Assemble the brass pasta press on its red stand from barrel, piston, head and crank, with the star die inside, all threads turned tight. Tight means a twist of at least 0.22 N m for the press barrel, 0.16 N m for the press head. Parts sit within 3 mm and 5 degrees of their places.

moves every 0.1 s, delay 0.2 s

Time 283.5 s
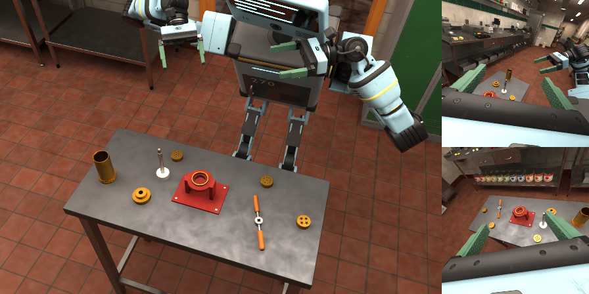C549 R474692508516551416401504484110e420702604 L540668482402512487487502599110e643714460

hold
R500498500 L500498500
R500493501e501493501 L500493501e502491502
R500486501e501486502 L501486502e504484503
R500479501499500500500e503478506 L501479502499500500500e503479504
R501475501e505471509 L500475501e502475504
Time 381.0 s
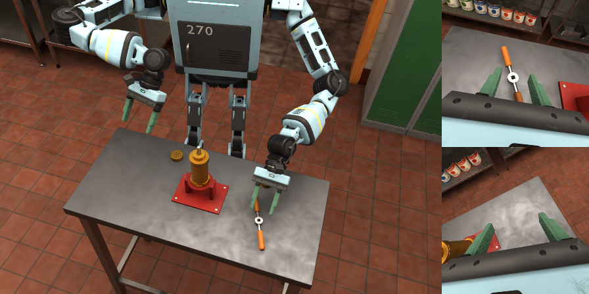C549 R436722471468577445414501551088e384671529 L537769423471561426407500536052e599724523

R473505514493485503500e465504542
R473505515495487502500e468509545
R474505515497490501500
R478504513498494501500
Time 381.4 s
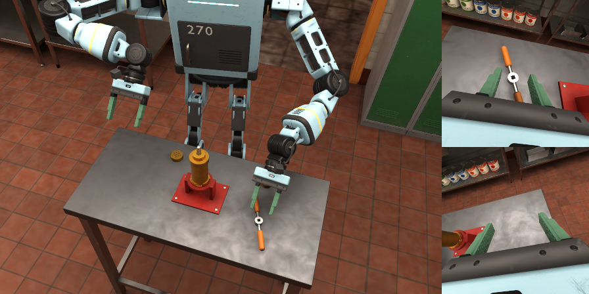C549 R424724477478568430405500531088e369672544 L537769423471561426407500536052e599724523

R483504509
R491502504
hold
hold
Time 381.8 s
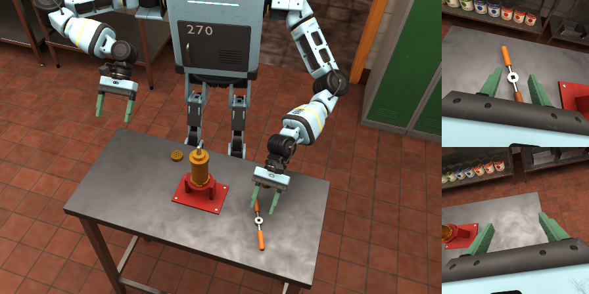C549 R415726482483566427403500523088e360675560 L537769423471561426407500536052e599724523

L498507495
L496515491
R500500500 L495519491
L497519492
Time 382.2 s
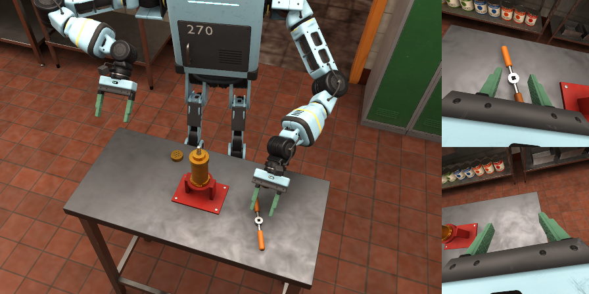C549 R415725482482566427403500523088e359675561 L537771421471561426407500536052e598724523

L498515495
L499510498
L500505500
hold
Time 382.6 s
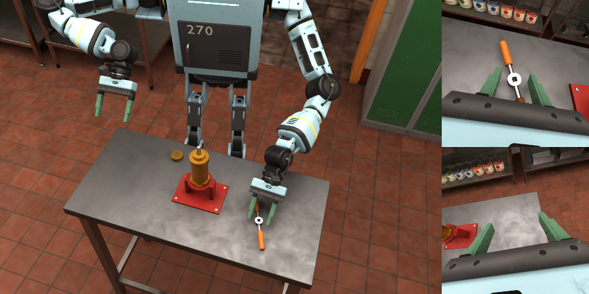C549 R415725482482566427403500523088e359675560 L535779418471561426407500536052e592726521

hold
L501500500500500500460
L501500500500500500460
L500500500500500500460
L500500500500500500468
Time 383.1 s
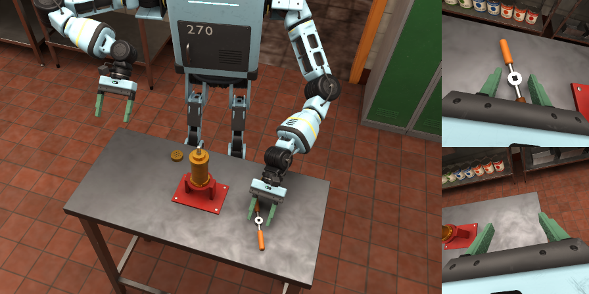C549 R415725482482566427403500523088e359675560 L535779418471561426407500536047e592726521

hold
hold
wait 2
L500487500
L500471500500501500500
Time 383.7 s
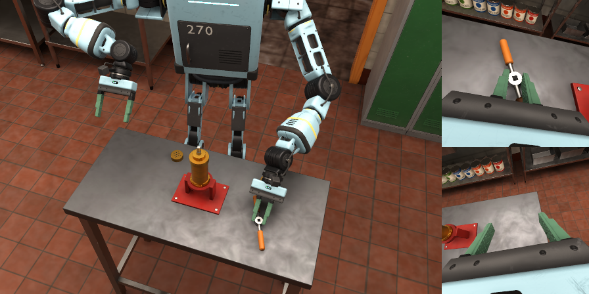C549 R415726482482566427403500523088e359675560 L535779418471561426407500536024e592726521

L499456499500504500500e516483495
L498450501500506500500
L494446503500506500500
L490447505500506500500
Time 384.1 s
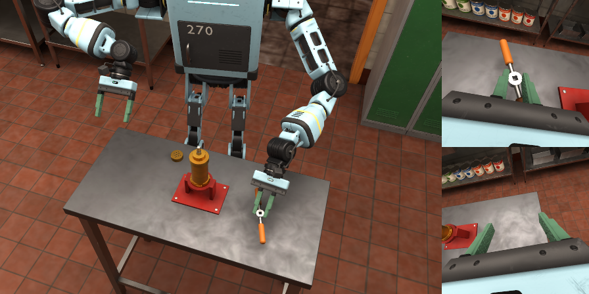C549 R415726482482566427403500523088e359675560 L535765418469561427408500539024e596722520

L485449509500506500500
L480451512500506500500
L473454516500506500500
L469458518500506500500
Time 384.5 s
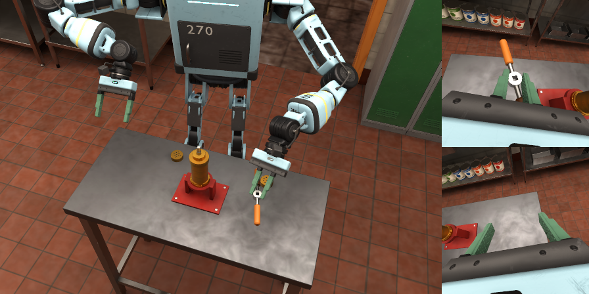C549 R415725482482566427403500523088e359675560 L530742421462560430412501547024e602712517

L466461520500506500500
L464463521500506501500
L461467523500506500500
L459472524500506500500
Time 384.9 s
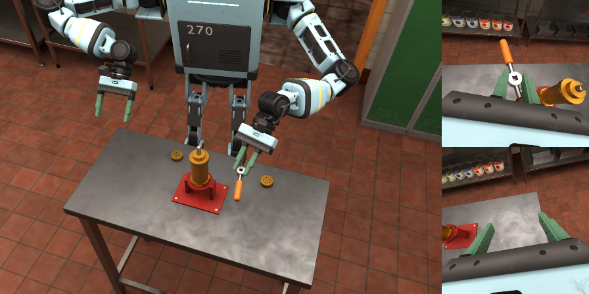C549 R415726482482566427403500523088e359675560 L516724429456561433417501555024e601705512

L457479525500506500500
L458486524500506500500e475501490
L463495521500506500500
L471502517500504501500
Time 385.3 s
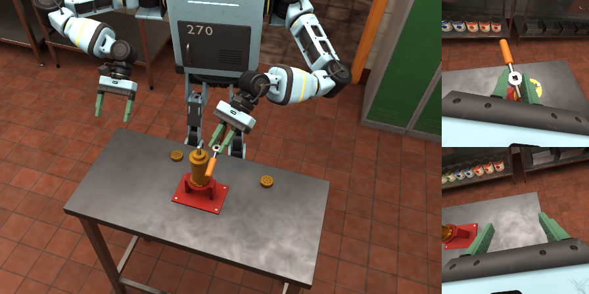C549 R415725482482566427403500523088e359675560 L497713440450560438422500563024e592702507

L482507510
L492509505500501500500
L498506502
hold
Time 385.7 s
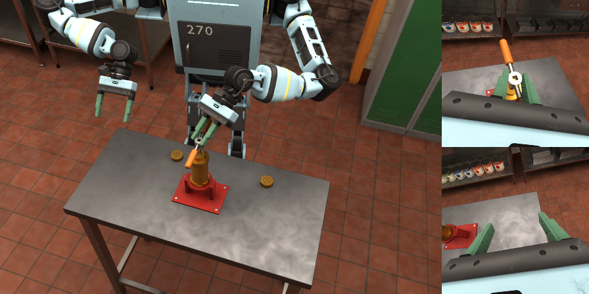C549 R415726482482566427403500523088e359675560 L486714446447560440425500566024e584704504

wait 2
L500501499
L500503499500499500500
L500505500
L500506500
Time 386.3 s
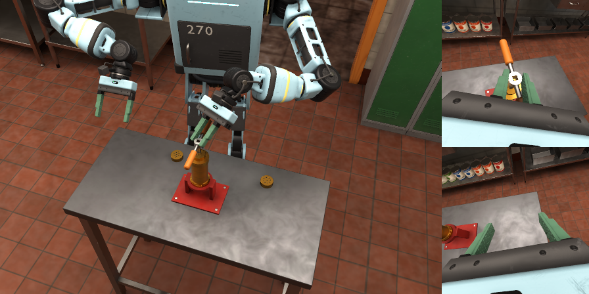C549 R415725482482566427403500523088e359675560 L486715446447560440425500567024e584705505

L500505500
L500505500
L500505500
L500505500
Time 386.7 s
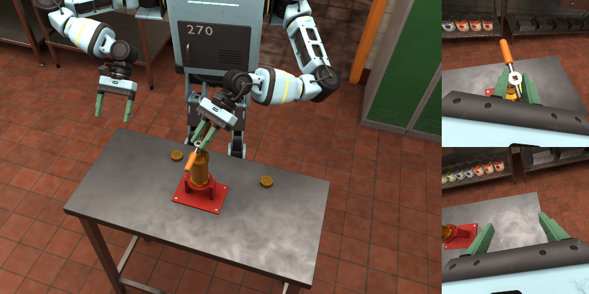C549 R415726482482566427403500523088e359675560 L486718446447560440425500566024e584706505

L500504500
L500505500
L500505500
L500505500
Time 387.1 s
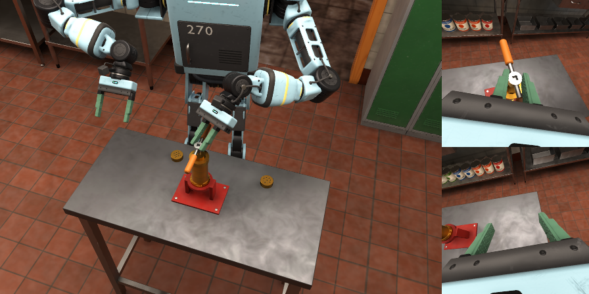C549 R415725482482566427403500523088e359675560 L486720446447560440425500566024e584707506

L500503500
hold
hold
L500502500500500500522
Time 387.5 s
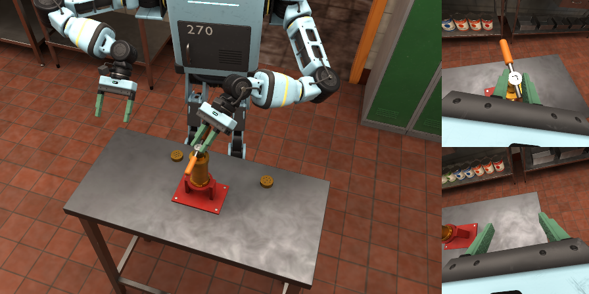C549 R415725482482566427403500523088e359675560 L486722446447560440425500566024e584708506

hold
hold
hold
L501493502
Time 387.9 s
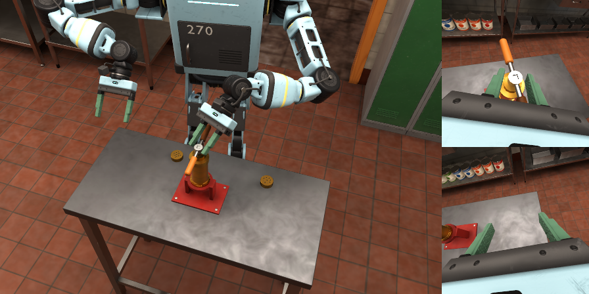C549 R415726482482566427403500523088e359675560 L486723446447560440425500566046e584708506

L504484504
L508475508
L511467513
L515464517
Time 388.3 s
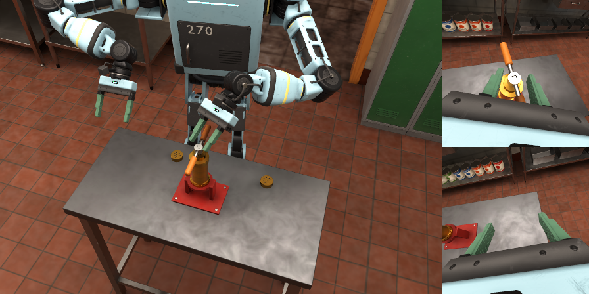C549 R415725482482566427403500523088e359675560 L487718447447560440425500566046e585707506

L519467520
L522476523
L524484526
L523491526
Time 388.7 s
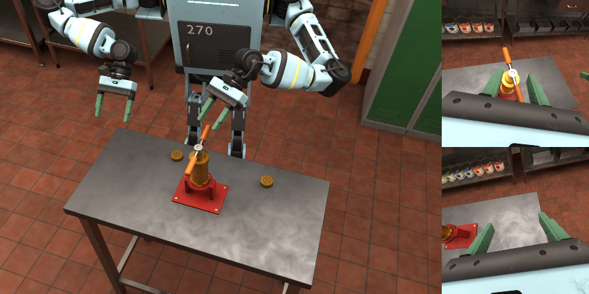C549 R415726482482566427403500523088e359675560 L494703455447560440425500566046e591700505

L520494522
L515496517e514500508
L511497512
L506498507
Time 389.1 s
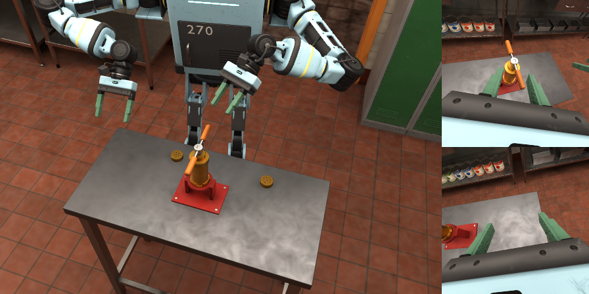C549 R415725482482566427403500523088e359675560 L504699466447560440425500566046e601697509

L502499502
hold
hold
L500500500
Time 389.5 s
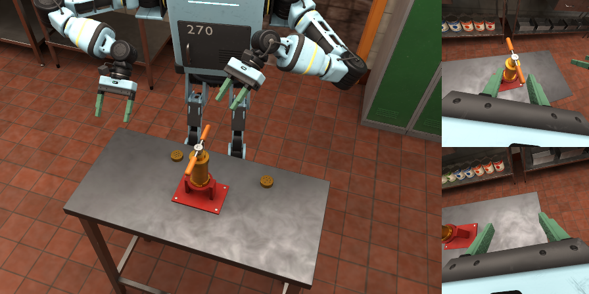C549 R415725482482566427403500523088e359675560 L506698469447560440425500566046e604697511

hold
hold
hold
hold
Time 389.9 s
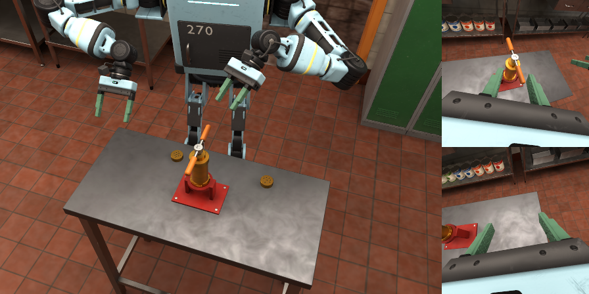C549 R415725482482566427403500523088e359675560 L506698469447560440425500566046e604697511

hold
hold
hold
hold
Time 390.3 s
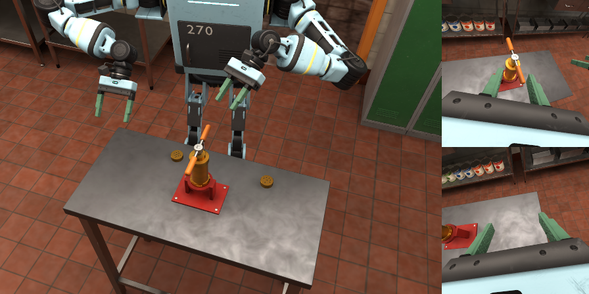C549 R415725482482566427403500523088e359675560 L506698469447560440425500566046e604697511

done
